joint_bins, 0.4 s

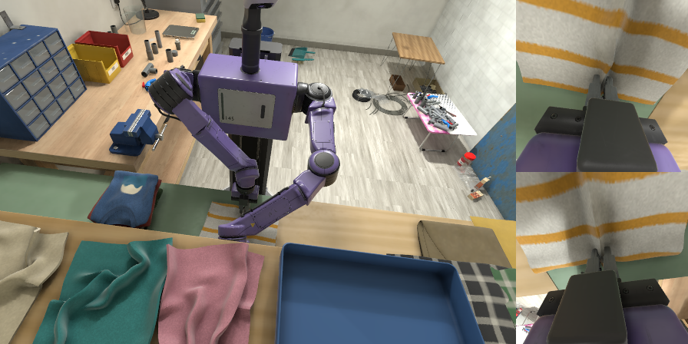R joints 122 -9 45 110 -62 -44 111, 357 35 800, 10 0 -99, 0 -100 0, 10. L joints 82 11 80 62 -59 -96 -99, 555 30 800, -10 0 -100, -1 100 0, 10. Torso joints 717. Base. Camera 912 101 1686, -65 -3 -76, -12 99 6

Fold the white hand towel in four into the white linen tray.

139 134 135 134 138 122 126 18 137 133 128 138 136 121 133 18 128 128 128 128
